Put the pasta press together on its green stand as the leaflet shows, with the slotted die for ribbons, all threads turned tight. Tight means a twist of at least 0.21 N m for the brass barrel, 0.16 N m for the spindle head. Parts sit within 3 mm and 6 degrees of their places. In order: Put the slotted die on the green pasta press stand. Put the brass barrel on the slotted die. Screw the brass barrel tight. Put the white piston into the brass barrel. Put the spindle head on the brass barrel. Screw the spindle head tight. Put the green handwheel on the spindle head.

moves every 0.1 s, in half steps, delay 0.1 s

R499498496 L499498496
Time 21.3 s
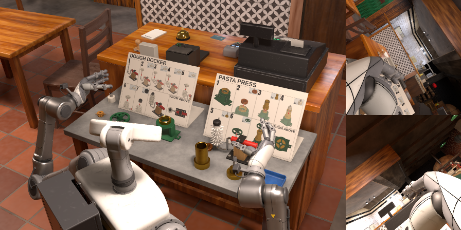C534 R552709526468498595586457528104t509490633i525612635m507613635r489613631e560793424 L421699615595490529528493404104t509510633i525388635m506387635r489387631e353780549

R499496496 L499494496
R500488498e500490500 L498486498e500490500
R500476498e498478500 L500476498e502478500
R498466498e498466500 L501466496e502468498
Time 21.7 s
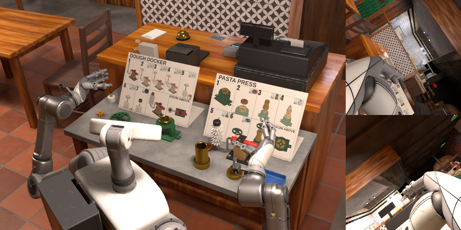C534 R552707526468498595586457528104t509490633i525612635m507613635r489613631e560792424 L421697615595490529528493404104t509510633i525388635m506387635r489387631e353779549

R499456496e502458500 L499456496e500460502
R499446496e505452505 L499446496e497450506
R499446496e505450507 L498444498e496448507
R498452498e501454504 L498450498e497452504
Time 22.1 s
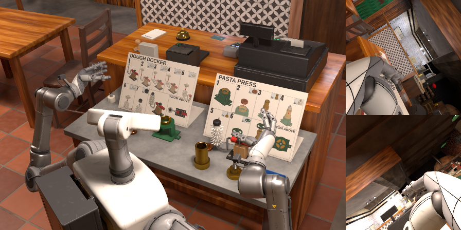C534 R552697526468498595586457528104t509490633i525612635m507613635r489613631e560784424 L421687615595490529528493404104t509510633i525388635m506387635r489387631e353770549

R500456498e500458500 L501456496e500458500
R501456496e500458500 L501456496e500460500
R499456496e502458500 L499454496e500458502
R499458496e500460500 L499456496e500460500
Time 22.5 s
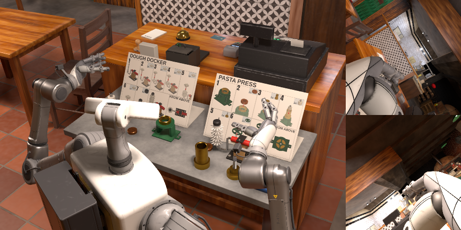C534 R552688526468498595586457528104t509490633i525612635m507613635r489613631e561774425 L421678615595490529528493404104t509510633i525388635m506387635r489387631e353760550

R498456498e500458502 L499456496e500460500
R500454498e500458502 L499456496e500458500
R499458496e498458500 L500458498e502460498
R499460496e498460498 L500458498e502460498
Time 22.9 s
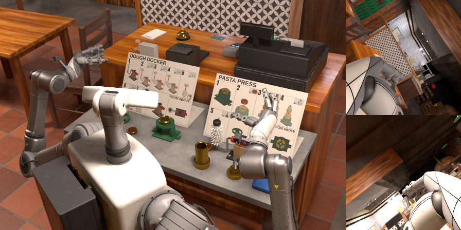C534 R552679526468498595586457528104t509490633i525612635m507613635r489613631e561765425 L421669615595491529528493404104t509510633i525388635m506387635r489387631e353751550

R499456496e500458500 L499454496e500458502
R501454496e502456502 L499454496e500458502
R501456496e500458500 L499456496e500458500
R498458498e498458500 L499458496e502460498
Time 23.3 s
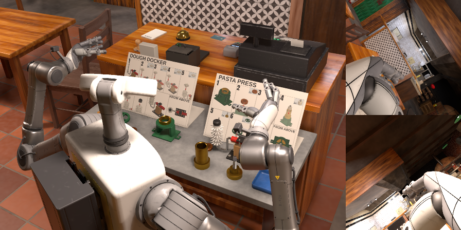C534 R552670526468498595586457528104t509490633i525612635m507613635r489613631e561756425 L421660615595490529528493404104t509510633i525388635m506387635r489387631e353742550

R498456498e500456500 L499454496e502458500
R499456496e498458500 L501456496e502458500
R499464496e495462495 L501462496e503464494
R499474496e491472492 L499474496e505476493
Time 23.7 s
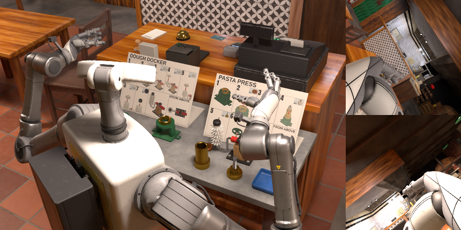C534 R552661526468498595586457528104t509490633i525612635m507613635r489613631e561747425 L421651615595491529528493404104t509510633i525388635m506387635r489387631e353733550

R501486496e495486495 L499484496e503488496
Re500496500 L498494498
hold
hold
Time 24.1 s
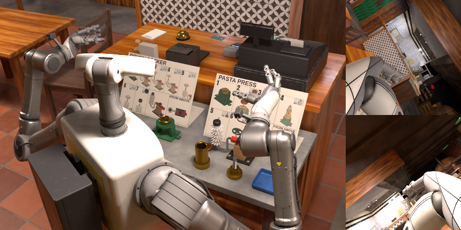C534 R552659526468498595586457528104t509490633i525612635m507613635r489613631e560743424 L421649615595490529528493404104t509510633i525388635m506387635r489387631e353730549

hold
hold
B500504502
B498513508
B496526515
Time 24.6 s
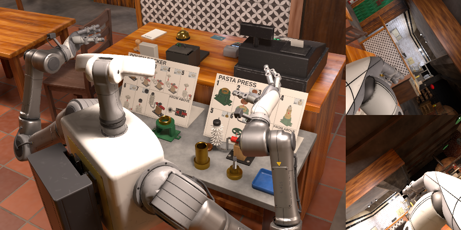C534 R552659526468498595586457528104t509490633i525612635m507613635r489613631e560743424 L421649615595491529528493404104t509510633i525388635m506387635r489387631e353730549

B494538522
B493547527
B492554532
R496498499 B491558534
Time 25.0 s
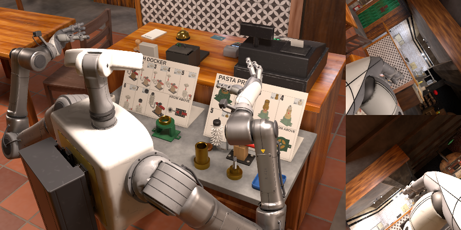C534 R537659543463498593584457533104t509490633i525612635m507613635r489613631e551743442 L401649624593491535534493406104t509510633i525388635m506387635r489387631e337730554

B491558534
B492554532
B493548528
B494540523
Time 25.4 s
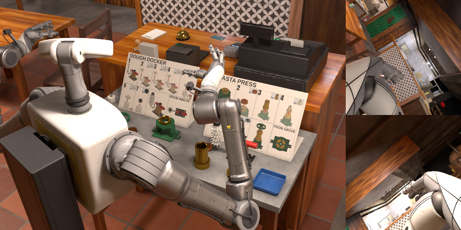C534 R510659570454498589580457541104t509490633i525612635m507613635r489613631e535743470 L367649637590490543543493410104t509510633i525388635m506387635r489387631e311730560

B496528517
B498515509
hold
hold
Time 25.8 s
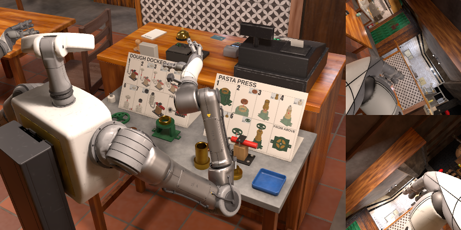C534 R495659583449498586578457545104t509490633i525612635m507613635r489613631e525743483 L348649642587490548547493412104t509510633i525388635m506387635r489387631e297730563

hold
hold
hold
hold
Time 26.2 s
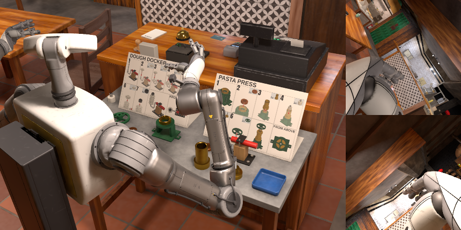C534 R497659582449498586578457545104t509490633i525612635m507613635r489613631e525743484 L350648641587491548548494412104t509510633i525388635m506387635r489387631e297730563

hold
hold
hold
R498498498 Lr500503500
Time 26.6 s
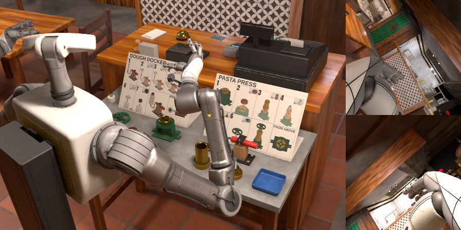C534 R496659582449498586578457545104t509490633i525612635m507613635r489613631e525743484 L349649642587490548548493412104t509510633i525388635m506387635r489387631e297730563

Lr499526500
Li501500500r499558481
Lr500563454
Lr501539446
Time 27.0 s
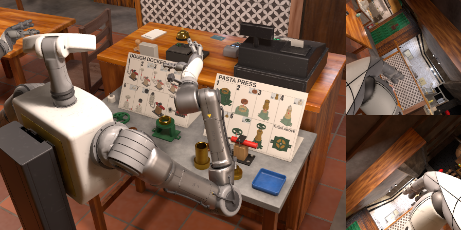C534 R496659583449498586578457545104t509490633i525612635m507613635r489613631e525743484 L349649642587490548548493412104t509510633i525388635m506387635r487416630e297730563

Lr502514463
Lr501502486
L498498498r501501493
R504500491 Lt501496501i500503501m500502500r500499495
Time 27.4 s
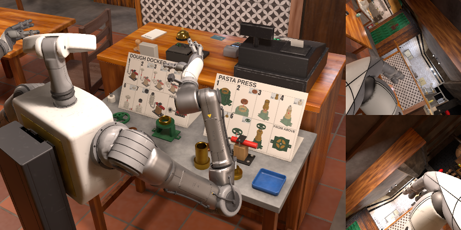C534 R496659582449498586578457545104t509490633i525612635m507613635r489613631e525743484 L349649642587490548548493412104t509510633i526388635m506387635r489457576e297730563

R518506469500506500500 Lt501493501i500506501m500506500
R537512444500512500500 Lt502490500i500509500m500509500
R552516423500514500500 Lt502490500i500510500m500510500
R560518414502516500500 Lt502490500i500509499m500511500
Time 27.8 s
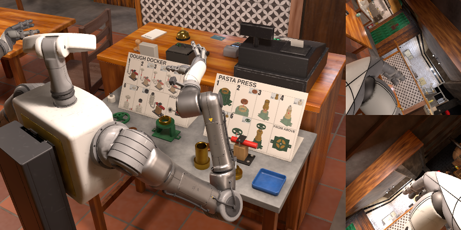C534 R500660577453498588580457542104t509490633i525612635m507613635r489613631e525745477 L349649642587490548547493412093t510503634i526394636m506393635r489456571e297730563

R562520410502518500500 Lt501495500i500510500m500511500
R562522410500518500500 Lt501496500i500504500m500505500
R562522412500518500500 Lt501496500i500504500m500505500
R562522410500518500500e464502381 Lt500494500i500503500
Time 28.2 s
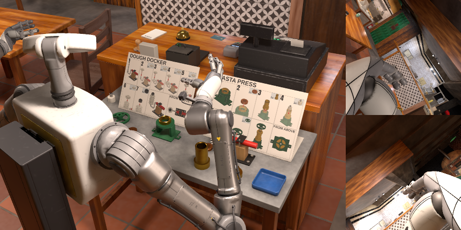C534 R514665559464498593585457531104t509490633i525612635m507613635r489613631e524747453 L349649642587490548547493412072t511494634i526406636m506406635r489456571e297730563

R562522410500518500500 Lt501480499i499510500m500510499r500500497
R564522411502518500500 Lt500499500i500501500m500501500r500501500
R564522411502518498500 Lr500500501
R562522410502518500500 Lr500500502
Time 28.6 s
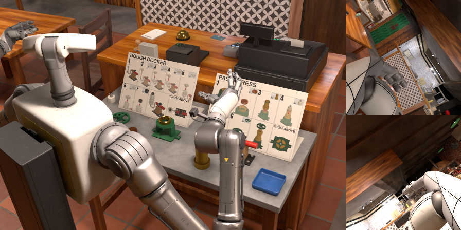C534 R528670541477498597588457520104t509490633i525612635m507613635r489613631e516745428 L349649642587490548547493412052t513481634i525412636m506412635r489456570e297730563

R562522410502520500500
R562522410502520500500
R564522413500520500500
R564522413500518500500
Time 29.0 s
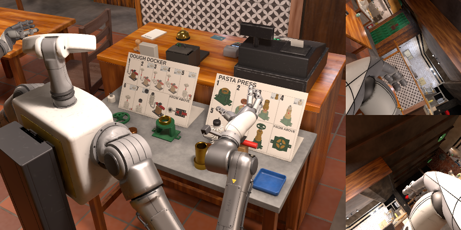C534 R541674523490498600590457508104t509490633i525612635m507613635r489613631e504739405 L349649642587490548547493412065t512490634i526408635m506409635r489456571e297730563

R564524413502518500500
R564524415502518500500
R555520425502516500500
R544516441500514500500
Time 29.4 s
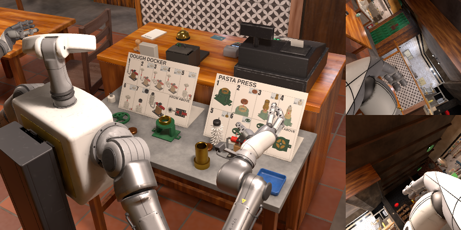C534 R555679505503498600590457496104t509490633i525612635m507613635r489613631e494726387 L349649641587490548547493412065t512490634i526408635m506409635r489456571e297730563

R525508466
hold
hold
hold
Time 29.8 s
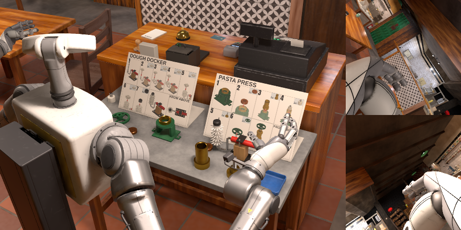C534 R561681497509498600590457491104t509490633i525612635m507613635r489613631e490719381 L349648641587490548548493412065t512490634i526408635m506409635r489456571e297730563

L502500500
L506500499499504496500
L516500501496508487500e506506503
L527500505494514478500e507508505
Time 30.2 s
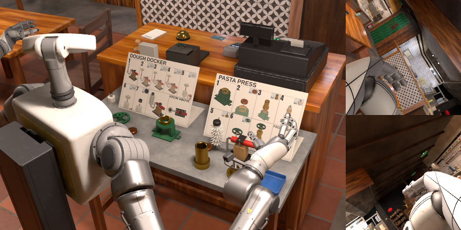C534 R561681497509498600590457491104t509490633i525612635m507613635r489613631e490719381 L350649641588490547547493412065t512490634i526408635m506408635r489456571e298730563

L537500507493518472500e511510508
L546502507489524463500e514514511
L556502507484530456500e518518514
L562502508480534447500e522520514
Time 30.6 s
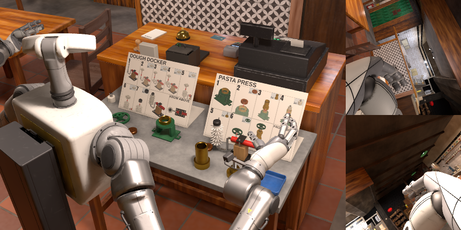C534 R561681497509498600590457491104t509490633i525612635m507613635r489613631e490720381 L357648642589474537532479407065t512490634i526408635m506408635r489456571e300732565

L564502508475538440500e526522515
L565504511468542433500e529524518
L567506513461546427500e533526521
L568510515452552421500e537528521
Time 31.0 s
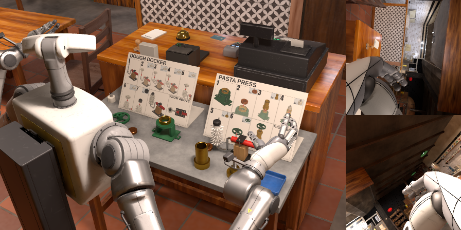C534 R561681497509498600590457491104t509490633i525612635m507613635r489613631e490720381 L371647644578441521492457410065t512490634i526408635m506408635r489456571e305737569

L569514520445556418500e540528522
L570524526435558414500e544528523
R500500498 L573536533426558412500e547530521
L579550536419560413500e549530522
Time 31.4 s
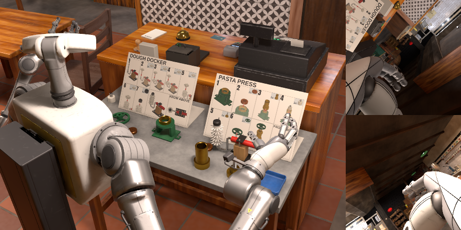C534 R561681497509498600590457491104t509490633i525612635m507613635r489613631e490719381 L384649649541413527432451445065t512490634i526408635m506408635r489456571e313743574

L588564538413562414500e551528522
L601582538406562416500e551526520
L614598531402562420500e549522520
L625614516397558423500e547520519
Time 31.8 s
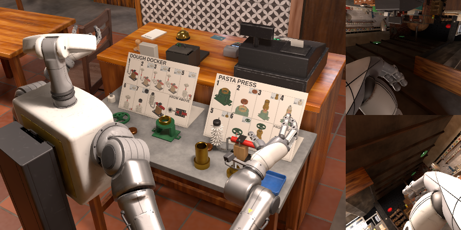C534 R562682497509498600590457491104t509490633i525612635m507613635r489613631e490719381 L402663659508429570400494504065t512490634i526408635m506408635r489456571e325750579

L636628500392554428500e547516519
L646640482388550435500e549514520
L653650467383544440500e557514521
L656656461378532446500e572514528
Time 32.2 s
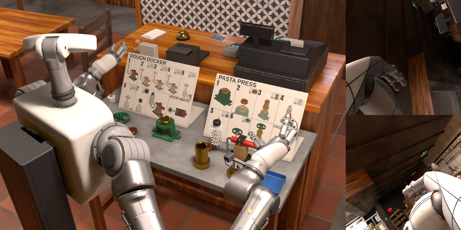C534 R562682497509498600590457491104t509490633i525612635m507613635r489613631e490719381 L431692662519492598422559520065t512490634i526408635m506408635r489456571e338755582

L657652459377518453500e593512537
L650636460385504465500e610506542
L641616458398496480500e620500542
L628596452412492493500e625492539
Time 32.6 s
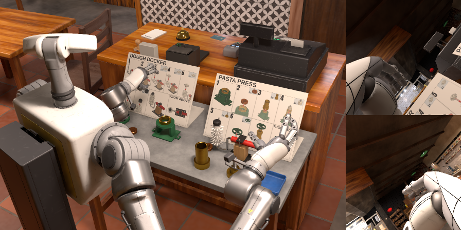C534 R562682497509498600590457491104t509490633i525612635m507613635r489613631e490719381 L466727653542557571450579465066t512490634i526408635m506408635r489456571e358759587

L615578441422490503500e624484534
L605562433433490511500e621478530
L590548426442492515500e613474524
L574536425451492519500e600472518
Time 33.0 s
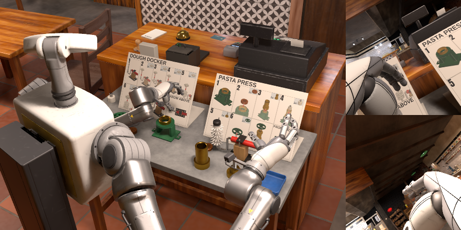C534 R562682497509498600590457491104t509490633i525612635m507613635r489613631e490719381 L492747639539587531455547424066t512490634i526408635m506408635r489456571e384756594

L559526428461494521500e589470511
L546518434469494521500e578470509
L532510441478494518500e564474506
L521506453484496517500e552478504
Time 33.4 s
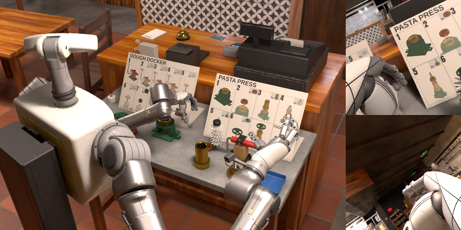C534 R562682497509498600590457491104t509490633i525612635m507613635r489613631e490719381 L505754623525597505456516412066t512490634i526408635m506408635r489456571e402751596

L515502464487498514500e540482502
L509500477492498509500e526488501
L502498488
L497498495498500502500
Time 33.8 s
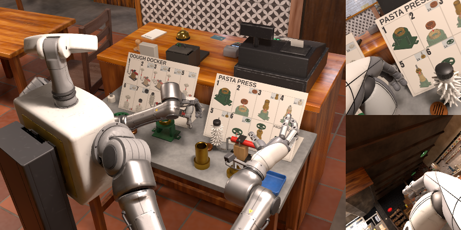C534 R562682497509498600590457491104t509490633i525612635m507613635r489613631e490719381 L509756615516599496457503410066t512490634i526408635m506408635r489456571e411747597

L496498499
hold
hold
hold
hold
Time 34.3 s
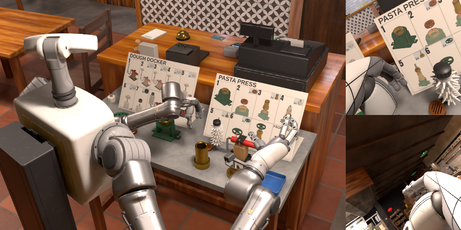C534 R562682497509498600590457491104t509490633i525612635m507613635r489613631e490719381 L509756614515599495457502410066t512490634i526408635m506408635r489456571e412747597

L496498501
L494496501
hold
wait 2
L513528496
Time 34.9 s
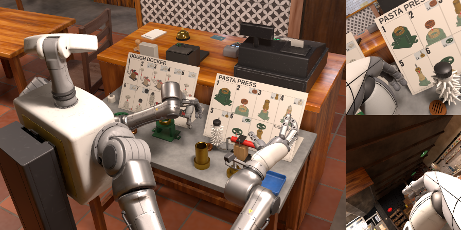C534 R562682497509498600590457491104t509490633i525612635m507613635r489613631e490719381 L509755614515599495457502410066t512490634i526408635m506408635r489456571e411747597

L528558493500498500500e504498499
L536576495502494500500e507492505
L538578495502494498500e512494500
L538580493500496498500e516492501
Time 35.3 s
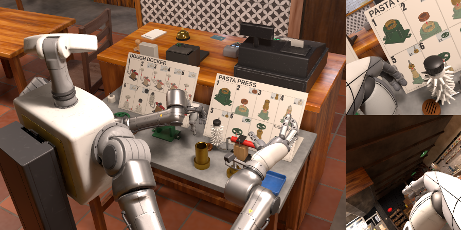C534 R562682497509498600590457491104t509490633i525612635m507613635r489613631e490719381 L514766613514599496459502409066t512490634i526408635m506408635r489456571e412746597

L534578494500496498500e519492496
L521566498500494498500e515500487
L507552497500492498500t500497500i500502500m500502500e507508483
L498542500t500495500
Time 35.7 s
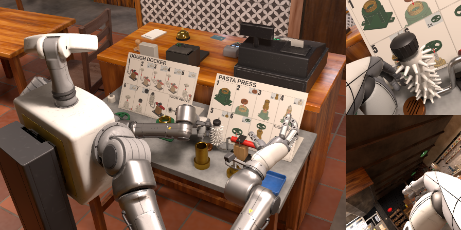C534 R562682497509498600590457491104t509490633i525612635m507613635r489613631e490719381 L521782612514599497462503408066t512490634i526408635m506408635r489456571e416745595

L498536500500498498500t501487499i500505500m500505499r500500498
L498522502t500498500i500501500m500501500r500500499
Lt500503500r500500501
Li500499500r500500501
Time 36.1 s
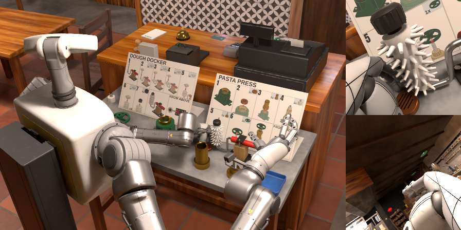C534 R562682497509498600590457491104t509490633i525612635m507613635r489613631e490720381 L522789612515599497464503407054t513482634i526412635m506412635r489456570e416747593

Lt499507500
Lt500501500i500502500m501501500
L496504499500498500500t501496500i500505500m500505500
L496504499498496500500t501491500i500508500m500508500
L496504499t502490501i500510500m500511500
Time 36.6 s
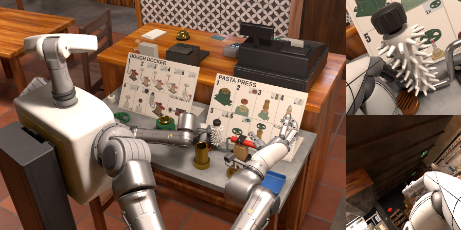C534 R562682497509498600590457491104t509490633i525612635m507613635r489613631e490719381 L522789612515599497465503406054t513484634i526414635m507413635r489456571e416747593

L496504499500500500500t500497500i500502500m500502500
Lt500491498i499504499m500504499r500500497
Lt501482496i499508498m500506498
Lt501481496i499510498m500508498r500500497
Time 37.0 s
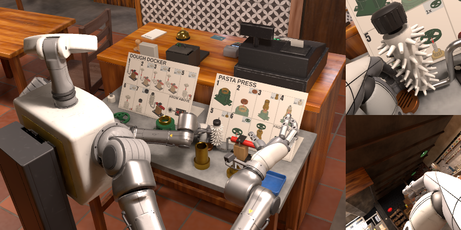C534 R562682497509498600590457491104t509490633i525612635m507613635r489613631e490720381 L522789612516599497465503406043t514478634i525419635m507418635r489456570e416747593

Lt501479495i499512498m500511498r500500497
L498498502t501479495i499513498r500500497
L493492503t501479495r500500497
L480490508t501479495r500499497
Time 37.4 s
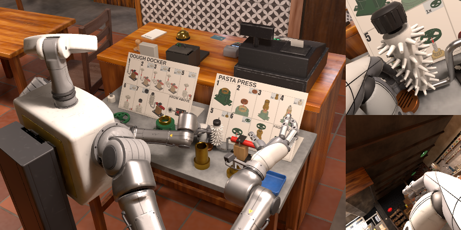C534 R562682497509498600590457491104t509490633i525612635m507613635r489613631e490720381 L521789612515599497466502406041t514477634i526420635m507420635r489456566e416747593

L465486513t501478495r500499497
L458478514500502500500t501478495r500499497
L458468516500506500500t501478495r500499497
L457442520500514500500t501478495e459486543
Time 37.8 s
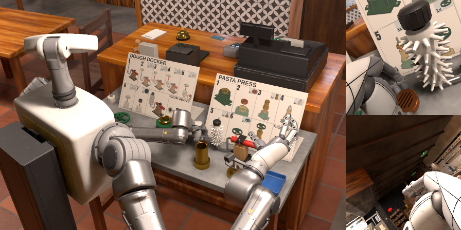C534 R562682497509498600590457491104t509490633i525612635m507613635r489613631e490719381 L515786615515599497465502407041t514477634i526420635m507420635r489455562e410749595

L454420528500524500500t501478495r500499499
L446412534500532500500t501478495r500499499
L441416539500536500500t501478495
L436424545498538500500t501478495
